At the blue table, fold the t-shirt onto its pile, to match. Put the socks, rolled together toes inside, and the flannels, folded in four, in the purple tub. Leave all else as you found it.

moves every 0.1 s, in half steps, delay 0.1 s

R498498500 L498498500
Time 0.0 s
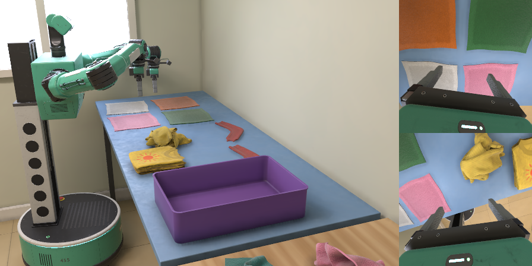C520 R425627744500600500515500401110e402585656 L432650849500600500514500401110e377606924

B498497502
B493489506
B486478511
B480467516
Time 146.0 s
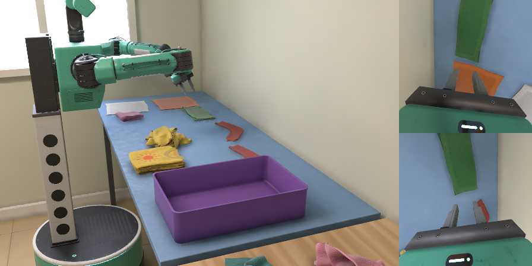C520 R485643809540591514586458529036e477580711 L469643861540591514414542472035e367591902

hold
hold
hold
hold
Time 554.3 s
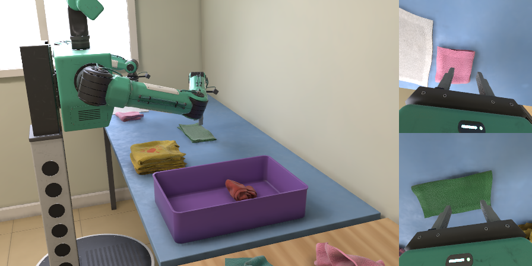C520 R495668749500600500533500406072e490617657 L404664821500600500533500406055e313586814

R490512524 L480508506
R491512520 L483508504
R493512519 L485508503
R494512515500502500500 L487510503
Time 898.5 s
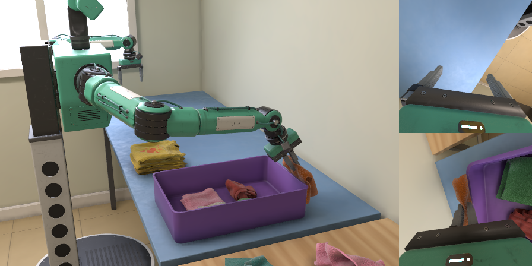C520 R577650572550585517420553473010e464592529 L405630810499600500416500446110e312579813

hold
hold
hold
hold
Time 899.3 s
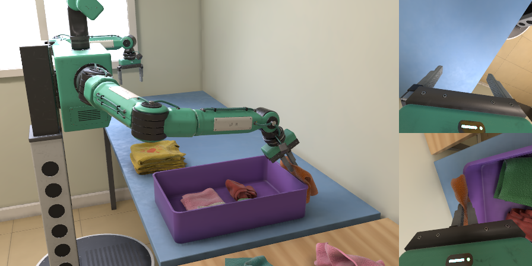C520 R576650572550585517420553473010e464592528 L405630810499600500416500446110e312579813

R494498499500500498500
R486500497501500496500
R482502496
R481504493501500496500
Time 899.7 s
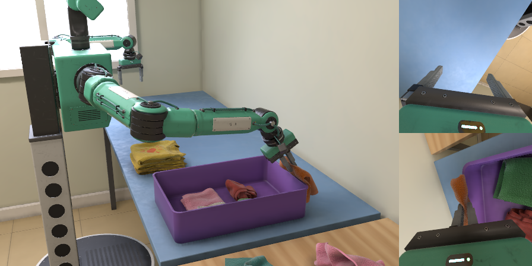C520 R575650572551584518420554472010e462592527 L405630810499600500416500446110e312579813

R479506493501500496500
R477508492503500497500
R477508492503500497500
R477508492501500496500
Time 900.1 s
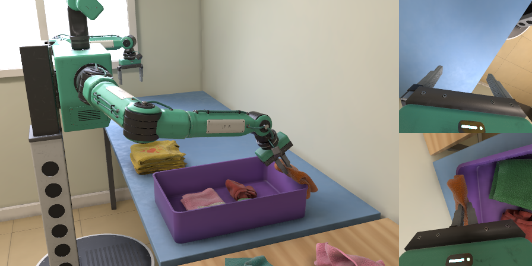C520 R570652570553583519422556473010e457591524 L405630810499600500416500446110e312579813

R477510492501502496500
R479510493500500498500
R479510495
R481512495
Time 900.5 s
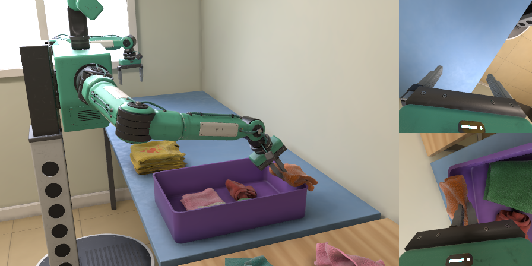C520 R566655569554582519423557472010e453590522 L405630810499600500416500446110e312579813

R482514496
R484512496
R486510497
R488508497
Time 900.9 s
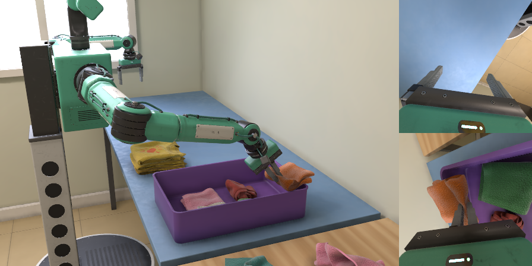C520 R562658568554582519423557472010e451590521 L405630810499600500416500446110e312579813

hold
hold
R498498500500502498500
hold
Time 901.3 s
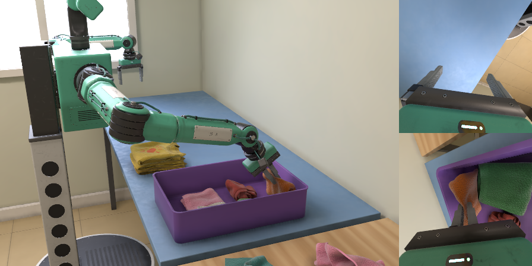C520 R562659568554582519423557472010e451590521 L405630810499600500416500446110e312579813

R498498500500500498500
hold
hold
hold
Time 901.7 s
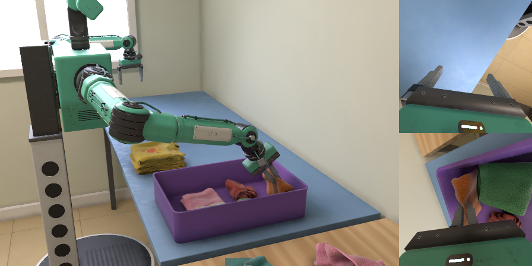C520 R561659568554582518423557473010e451590521 L405630810499600500416500446110e312579813

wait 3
R494498499
R491500496502500499500
R487502493
R485502492
R483502492501500496500
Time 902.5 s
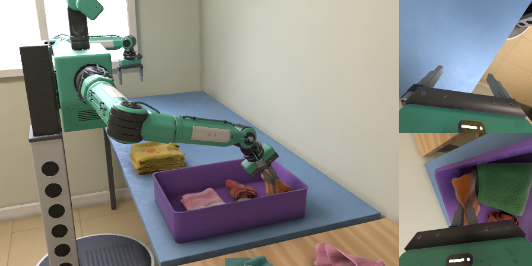C520 R560660567554582519423558473010e449589520 L405630810499600500416500446110e312579813

R481504491
R481506493
R481506493502502499500
R480508491
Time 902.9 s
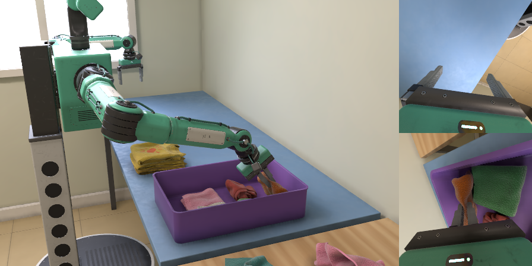C520 R556661565555581519424559473010e445588518 L405630810499600500416500446110e312579813

R479510493503500497500
R481510495
R481512493
R481514493500500498500
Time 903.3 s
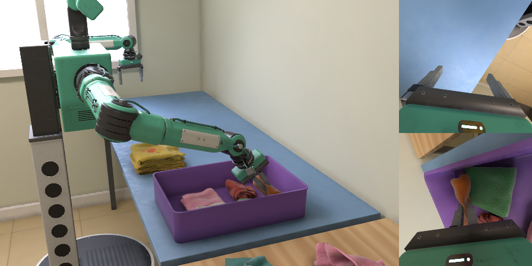C520 R552664564556580520424560474010e442587517 L405630810499600500416500446110e312579813

R481514493
R483512494
R483512494
R485514494
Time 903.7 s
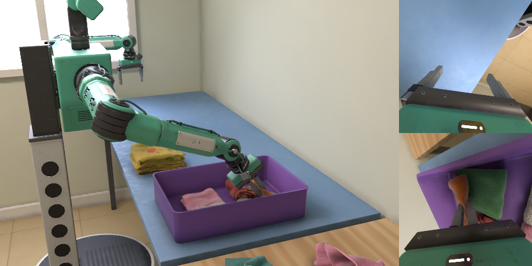C520 R548667563557580520425560474010e440586516 L405630810499600500416500446110e312579813

R487514495
R488510497500500498500
R488508497
R490508498
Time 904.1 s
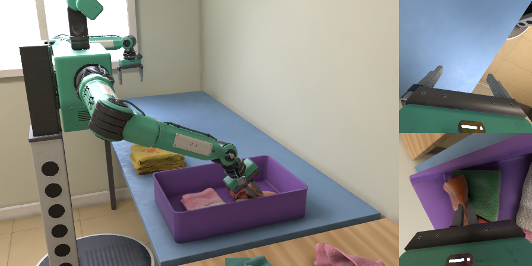C520 R546670562557580520425560474010e439586516 L405630810499600500416500446110e312579813

R492508498
R494504499
hold
hold
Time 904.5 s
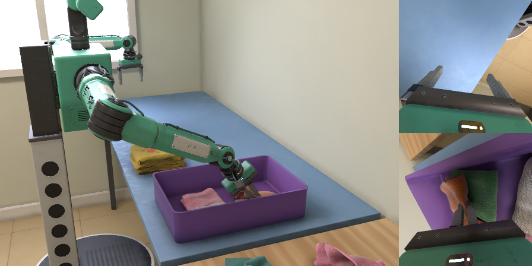C520 R545672561557580520425561474010e439586516 L405630810499600500416500446110e312579813

R494502499
R491504496500502500500
R491506496
R491504496
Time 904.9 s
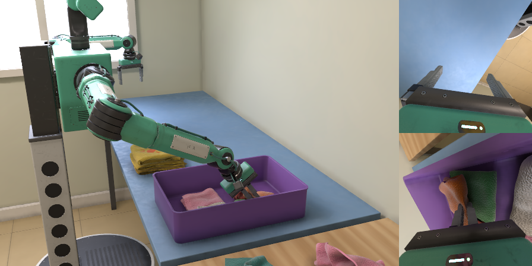C520 R543673561557580520424560474010e438585516 L405630810499600500416500446110e312579813

R494502499
hold
hold
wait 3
R498496500498500500510
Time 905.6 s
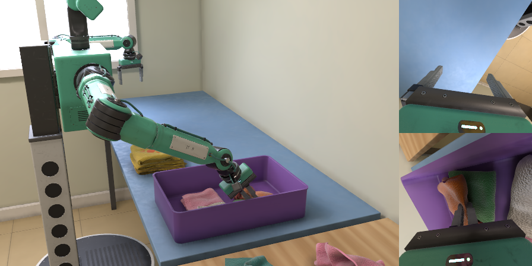C520 R543674561557580520424560474010e438585516 L405630810499600500416500446110e312579813

R498494500498500500530
R498492500
hold
R498494500
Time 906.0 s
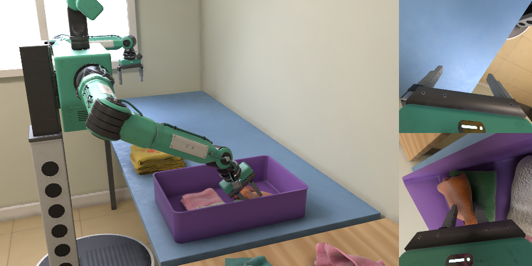C520 R543673561557580519424560474040e438585515 L405630810499600500416500446110e312579813

R498494500
R493492496498500510500
R485490494494500517500
R482482496493500521500
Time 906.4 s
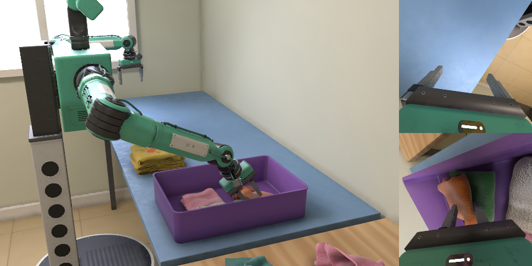C520 R541671560552584517421554472040e438585515 L405630810499600500416500446110e312579813

R481476495492500523500
R481468495492500523500
R483460494493500521500
R483452494493500521500
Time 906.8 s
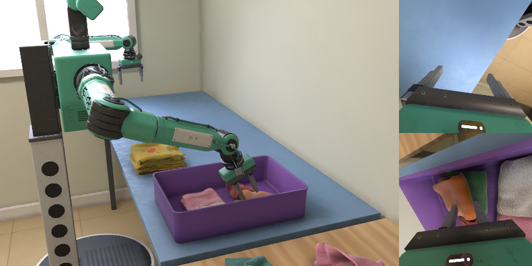C520 R538665559537592512413539470040e438585515 L405630810499600500416500446110e312579813

R482450496493500521500
R488468497
R496488499499500504500
hold
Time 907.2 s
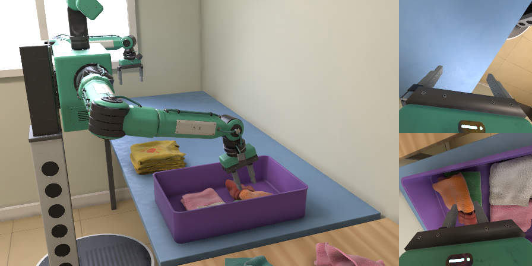C520 R536658558528596509410529469040e439585516 L405630810499600500416500446110e312579813

hold
R498500500
hold
R498500500
R498500500
hold
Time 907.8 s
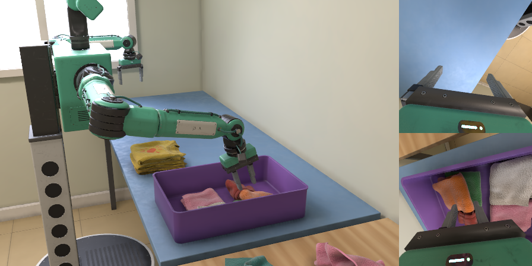C520 R536658558528596509410529469040e439585516 L405630810499600500416500446110e312579813

hold
R496484501499500504508
R492468500497498505520
R487456501496498507500
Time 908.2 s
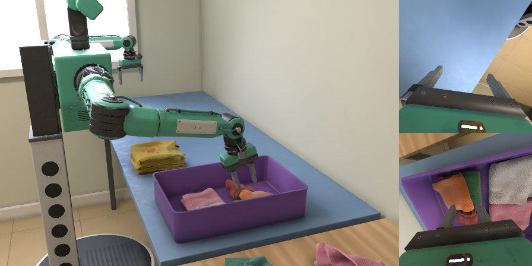C520 R535655558526596509409527468060e439585516 L405630810499600500416500446110e312579813

R483452502496498509514
R481450504496496509500
R476450507496496509511
R470448507495494511500
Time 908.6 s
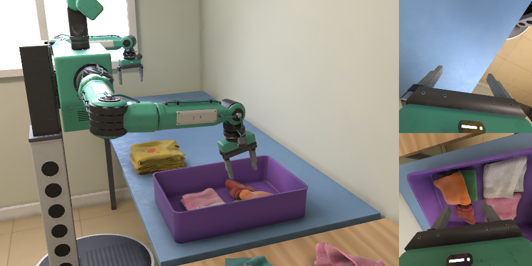C520 R531645559519598506408520465085e438584516 L405630810499600500416500446110e312579813

R465448510495492511511
R457448514495490511500e493502496
R451450517496488509511e491502496
R444452519496488509500e491502496
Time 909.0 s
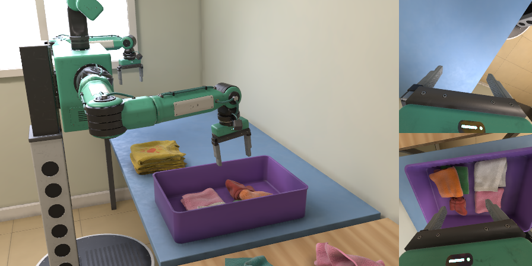C520 R522634562511599503410511458107e436584515 L405630810499600500416500446110e312580813

R441456523496488509503
R441462523498488510500
R442466521498488508500
R442470521499488506500
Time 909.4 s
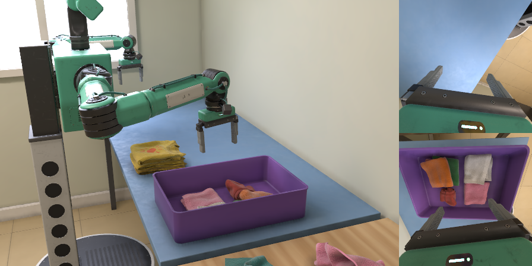C520 R510626567504600501414504450110e433584514 L405630810499600500416500446110e312579813

R443472521499488504500
R445474522499488504500
R448478520499488504500
R450482519499490504500
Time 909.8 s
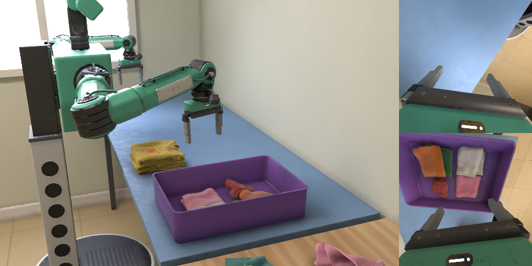C520 R498620572502600501419502442110e428583513 L405630810499600500416500446110e312579813

R455484518500492502500
R459488515500494502500
R468492513500494502500
R480494507
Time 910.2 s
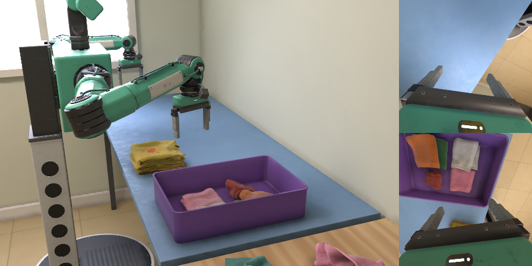C520 R490618575500600500422500437110e425582512 L405630810499600500416500446110e312579813

hold
hold
hold
hold
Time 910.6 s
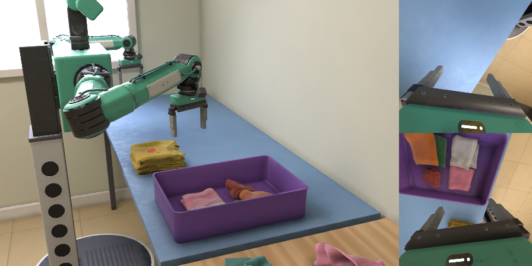C520 R489618576500600500422500437110e425582512 L405630810499600500416500446110e312579813

hold
hold
hold
hold
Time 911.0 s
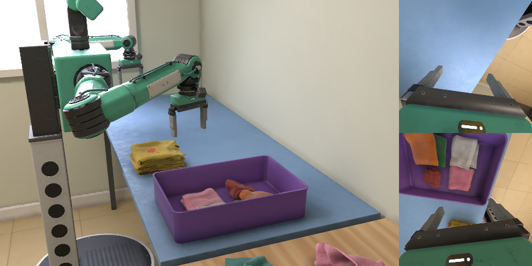C520 R489618576500600500422500437110e425582512 L405630810499600500416500446110e312579813

hold
hold
hold
hold
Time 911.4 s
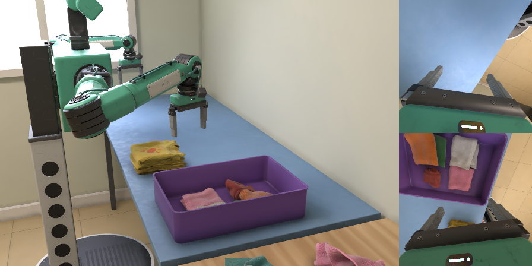C520 R489618576500600500422500437110e425582512 L405630810499600500416500446110e312579813

done
